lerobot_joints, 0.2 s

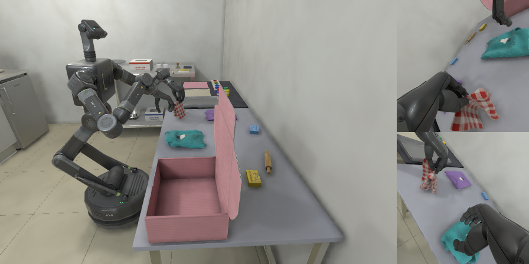R joints 50 42 -33 123 54 -93 28, 451 -171 173, 0 1 -100, 91 42 0, 46, tips 15 16 124, 21 77 125, 4 77 125, -12 78 121, -28 79 109. L joints 50 28 -39 108 42 -77 13, 531 84 139, 17 -6 -98, -80 58 -17, 0, tips 14 -39 125, 21 -53 126, 3 -52 126, -13 -47 122, -28 -49 109. Torso joints 277. Base. Camera 606 -1361 635, 4 89 -46, 100 -4 0
{"right_j1.pos": 50.0, "right_j2.pos": 42.1, "right_j3.pos": -32.9, "right_j4.pos": 122.9, "right_j5.pos": 53.8, "right_j6.pos": -93.5, "right_j7.pos": 28.1, "right_grip.pos": 48, "right_thumb_x.pos": 15.4, "right_thumb_y.pos": 16.2, "right_thumb_z.pos": 123.9, "right_index_x.pos": 20.6, "right_index_y.pos": 76.9, "right_index_z.pos": 125.3, "right_middle_x.pos": 4.1, "right_middle_y.pos": 77.0, "right_middle_z.pos": 125.1, "right_ring_x.pos": -12.4, "right_ring_y.pos": 77.7, "right_ring_z.pos": 121.4, "right_little_x.pos": -27.5, "right_little_y.pos": 79.3, "right_little_z.pos": 109.3, "left_j1.pos": 49.7, "left_j2.pos": 28.4, "left_j3.pos": -39.5, "left_j4.pos": 108.0, "left_j5.pos": 42.0, "left_j6.pos": -76.9, "left_j7.pos": 13.4, "left_grip.pos": 0, "left_thumb_x.pos": 14.1, "left_thumb_y.pos": -39.4, "left_thumb_z.pos": 125.0, "left_index_x.pos": 21.0, "left_index_y.pos": -52.6, "left_index_z.pos": 126.1, "left_middle_x.pos": 2.5, "left_middle_y.pos": -51.7, "left_middle_z.pos": 125.7, "left_ring_x.pos": -12.7, "left_ring_y.pos": -47.3, "left_ring_z.pos": 121.9, "left_little_x.pos": -27.5, "left_little_y.pos": -49.2, "left_little_z.pos": 109.2, "t1.pos": 277.2, "forward.pos": 0.0, "left.pos": 0.0, "turn_left.pos": 0.0}

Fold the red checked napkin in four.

{"right_j1.pos": 50.0, "right_j2.pos": 42.1, "right_j3.pos": -32.9, "right_j4.pos": 122.9, "right_j5.pos": 53.8, "right_j6.pos": -93.4, "right_j7.pos": 28.1, "right_grip.pos": 48, "right_thumb_x.pos": 15.3, "right_thumb_y.pos": 16.3, "right_thumb_z.pos": 123.9, "right_index_x.pos": 20.6, "right_index_y.pos": 76.8, "right_index_z.pos": 125.3, "right_middle_x.pos": 4.0, "right_middle_y.pos": 77.7, "right_middle_z.pos": 124.5, "right_ring_x.pos": -12.0, "right_ring_y.pos": 78.1, "right_ring_z.pos": 121.3, "right_little_x.pos": -27.3, "right_little_y.pos": 79.1, "right_little_z.pos": 109.7, "left_j1.pos": 47.4, "left_j2.pos": 24.1, "left_j3.pos": -41.3, "left_j4.pos": 111.5, "left_j5.pos": 24.3, "left_j6.pos": -81.4, "left_j7.pos": 29.6, "left_grip.pos": 0, "left_thumb_x.pos": 21.0, "left_thumb_y.pos": -82.5, "left_thumb_z.pos": 100.2, "left_index_x.pos": 18.9, "left_index_y.pos": -27.7, "left_index_z.pos": 113.8, "left_middle_x.pos": 5.0, "left_middle_y.pos": -39.1, "left_middle_z.pos": 119.0, "left_ring_x.pos": -12.6, "left_ring_y.pos": -47.9, "left_ring_z.pos": 121.8, "left_little_x.pos": -27.7, "left_little_y.pos": -49.4, "left_little_z.pos": 109.1, "t1.pos": 277.2, "forward.pos": 0.0, "left.pos": 0.0, "turn_left.pos": 0.0}
